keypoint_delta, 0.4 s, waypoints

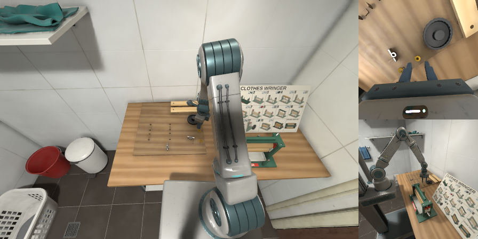R 129 710 520, 0 100 1, 48 -1 88, 34. Base. Camera 1567, 0 78 62, 100 0 0

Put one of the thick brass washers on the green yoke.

R500554497499501500499501500 B500500500
